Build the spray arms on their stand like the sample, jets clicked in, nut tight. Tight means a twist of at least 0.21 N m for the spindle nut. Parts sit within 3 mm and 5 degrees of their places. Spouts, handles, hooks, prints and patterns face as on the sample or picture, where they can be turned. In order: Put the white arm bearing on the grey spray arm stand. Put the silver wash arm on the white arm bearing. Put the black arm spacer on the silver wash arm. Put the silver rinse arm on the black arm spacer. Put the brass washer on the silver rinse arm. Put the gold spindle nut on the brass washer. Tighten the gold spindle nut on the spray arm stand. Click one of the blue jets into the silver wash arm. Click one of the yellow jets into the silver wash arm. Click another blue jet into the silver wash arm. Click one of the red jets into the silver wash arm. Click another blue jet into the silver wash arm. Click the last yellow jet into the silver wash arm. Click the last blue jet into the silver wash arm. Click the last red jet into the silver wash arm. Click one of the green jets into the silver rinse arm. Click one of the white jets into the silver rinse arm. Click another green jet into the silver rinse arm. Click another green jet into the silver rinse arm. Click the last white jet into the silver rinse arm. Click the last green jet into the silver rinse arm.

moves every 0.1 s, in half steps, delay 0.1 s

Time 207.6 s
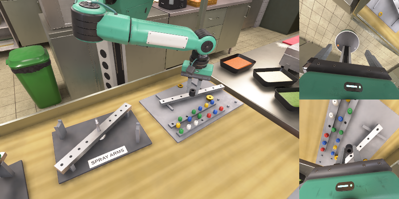C541 R539615395500600500407500537024e447543391 L534553505500600499444500417110e596507574

R406478457500518500500
R404480457500518500500
R404482457500516502500
R406482457500516502500
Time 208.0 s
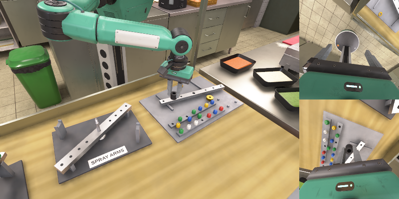C541 R518611384500600500413500549024e426542390 L534553505500600499444500417110e596507574

R406480455500516500500
R404480455500516500500
R404482457500516500500
R404482457500516502500
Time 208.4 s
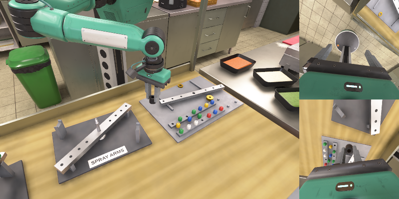C541 R497608374501600500420501560024e406541394 L534553505500600499444500417110e596507574

R404482457500516502500
R406482455500518500500
R406484455500518500500
R404484457500516500500
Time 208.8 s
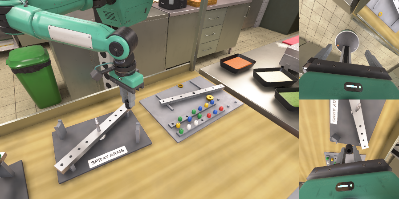C541 R475604364501600500428500570024e390540400 L534553505500600499444500417110e596507574

R406484457498516500500
R413486460498514500500
R423490465500512502500
R444494475500510502500
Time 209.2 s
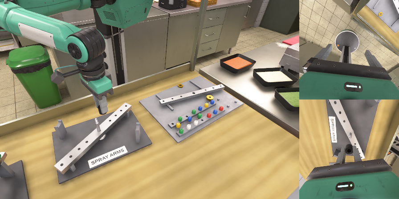C541 R456602354500600500436500577024e379540406 L534553505500600499444500417110e596507574

R465498485500508500500
R482500494
R494498501
hold
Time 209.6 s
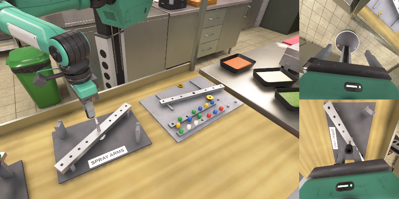C541 R451602352500600500439500579024e376540408 L534553505500600499444500417110e596507574

hold
hold
hold
hold
R502498504
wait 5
R500496502
hold
hold
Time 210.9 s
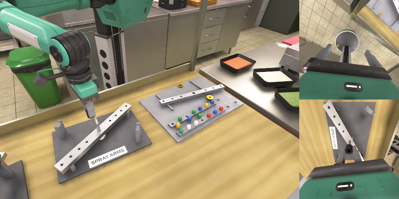C541 R451602352500600500439500579024e377540408 L534553505500600499444500417110e596507574

hold
R507510509
R513522513
R511528511
R503528506
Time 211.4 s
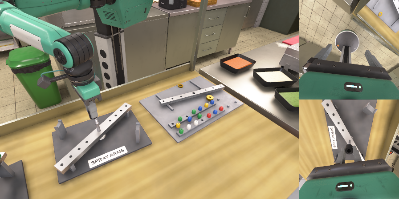C541 R453606353500600500439500579024e378540407 L534553505500600499444500417110e596507574

R500526504
R500526504
R500524502
R500518502
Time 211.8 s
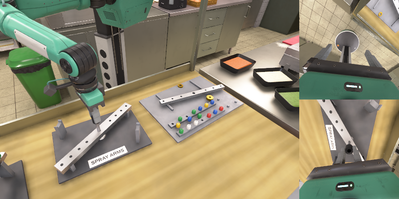C541 R454613354500600500439500579024e378540406 L534553505500600499444500417110e596507574

R500510504
hold
hold
hold
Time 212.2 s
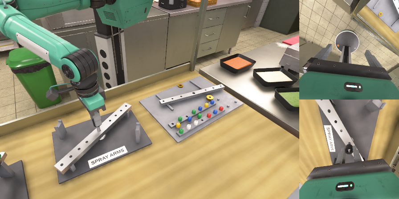C541 R454615354500600500439500579024e379540406 L534553505500600499444500417110e596507574

R500512502
R500528502
R498530502
R498526502
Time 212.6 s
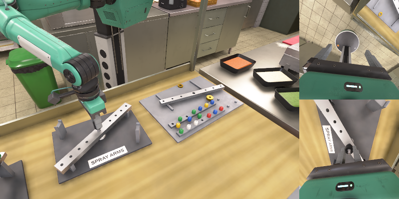C541 R453620354500600500439500579024e380541406 L534553505500600499444500417110e596507574

R500522504
R500518504
hold
hold
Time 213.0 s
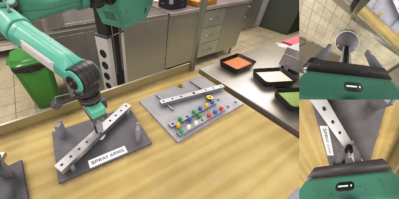C541 R454623354500600500439500579023e380541405 L534553505500600499444500417110e596507574

hold
R498504502500500500514
hold
hold
hold
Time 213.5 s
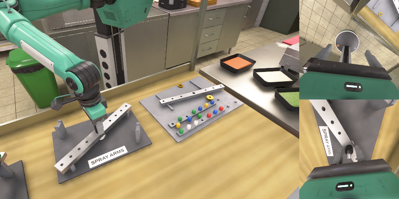C541 R453624354500600500439500579037e381541405 L534553505500600500444500417110e596507574

R500490504
R500472504
R500450504
R500436504
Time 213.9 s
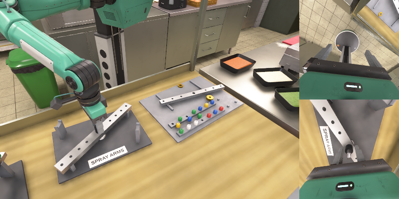C541 R453621354500600500439500579037e379540406 L534553505500600499444500417110e596507574

R502434504
R509450509
R523472516500502500500
R545490530500504500500
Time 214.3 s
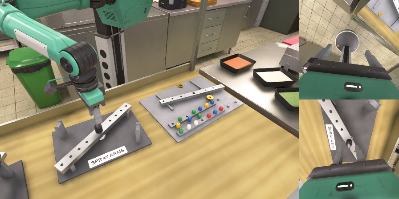C541 R455609355501600500439501579037e379540406 L534553505500600499444500417110e596507574

R568502545500506500500
R579506554500506500500
R585508556500506500500
R585510556500506500500
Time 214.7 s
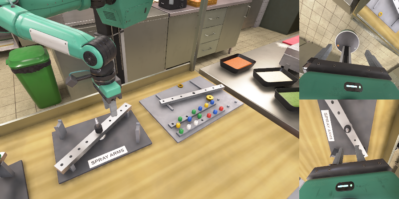C541 R470610364500600500443500582037e387541401 L534553505500600499444500417110e596507574

R585512556500508500500e561506470
R585512556500508500500e571504470
R585512556500506500500
R585514558500506500500
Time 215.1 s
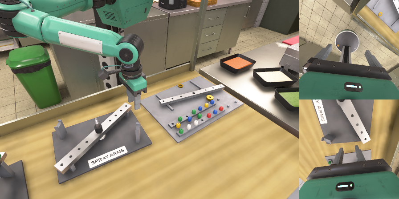C541 R489613376500600500447500585037e402543395 L534553505500600499444500417110e596507574

R585512558500508500500
R585512556500508500500
R585514556500506498500
R585514556500506498500
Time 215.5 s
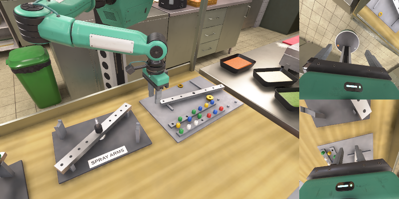C541 R509616388499600500452500588037e419546391 L534553505500600499444500417110e596507574

R583514556500506500500e593508493
R583516556500508500500e597508497
R585514556498508500500e594514503
R585516556500506498500
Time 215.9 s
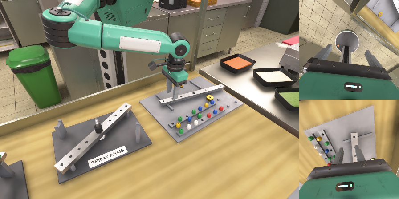C541 R528621399499600500457500590037e440549390 L534553505500600499444500417110e596507574

R583518554500506498500
R574518549500506500500
R562514544500506500500
R545512532
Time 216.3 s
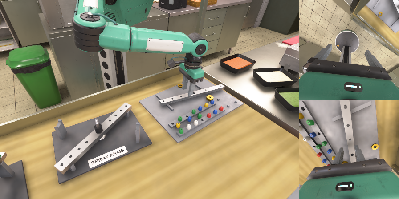C541 R545625410499600500461500592037e457553394 L534553505500600499444500417110e596507574

R530510521498502498500
R513506511
hold
hold
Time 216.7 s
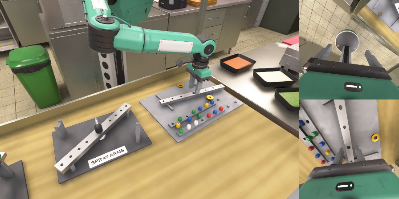C541 R551627414500600499463501593037e462554395 L534553505500600499444500417110e596507574

hold
R500498502
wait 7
R498498500
hold
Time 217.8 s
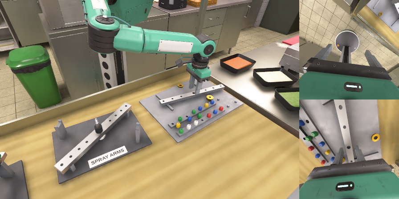C541 R551627414500600499463501593037e462554395 L534553505500600499444500417110e596507574

hold
hold
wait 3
R500510504500502500500
R502524504
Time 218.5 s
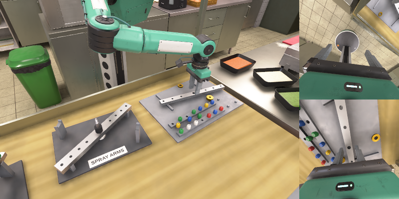C541 R551628414500600499463501593037e462554395 L534553505500600499444500417110e596507574

R502528502
R500522502
R498510504
hold
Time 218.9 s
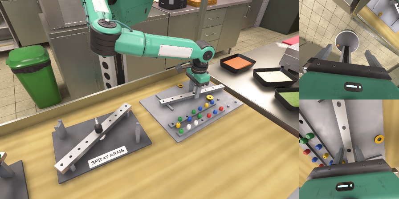C541 R551633414500600500463500593037e462557396 L534553505500600499444500417110e596507574

hold
R500498502500500500462
hold
hold
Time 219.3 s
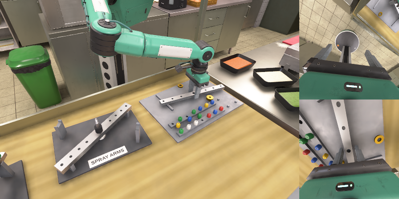C541 R551633414500600500463500593023e462557396 L534553505500600499444500417110e596507574

hold
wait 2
R494482499
R486468495500502500500
R466464481500506500500
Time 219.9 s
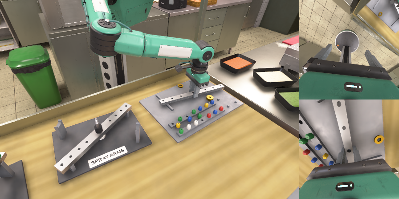C541 R550631413500600500464500593024e461555395 L534553505500600499444500417110e596507574

R441468466500508500500
R424470455500508500500
R414470450500510500500e415476484
R412470450500512500500
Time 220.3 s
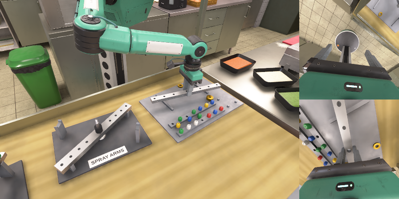C541 R537625405500600500469500595024e444551391 L534553505500600499444500417110e596507574

R412472450500512502500
R412474450500510502500
R412474448500510500500
R412474448500512500500
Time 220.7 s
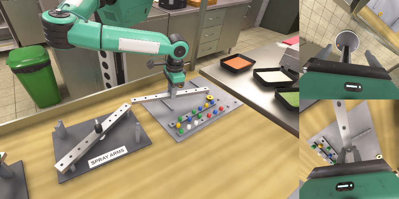C541 R517619393500600500477500597024e423547391 L534553505500600499444500417110e596507574

R410474447500512500500
R412474450500510502500
R412476450500510502500
R412476448500512500500
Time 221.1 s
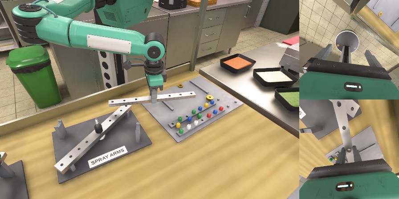C541 R495614380500600500487500599024e405545394 L534553505500600499444500417110e596507574

R410476447500512500500
R412476450500510500500
R412476450500510500500
R410478447500512502500
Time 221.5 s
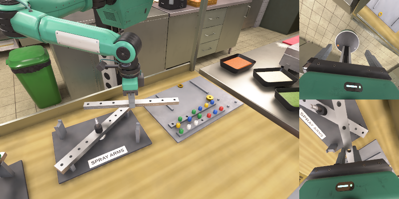C541 R478610369500600500494500600024e389542400 L534553505500600499444500417110e596507574

R412480448500512502500
R422482455498510500500
R431484461498508500500
R448490471500506500500
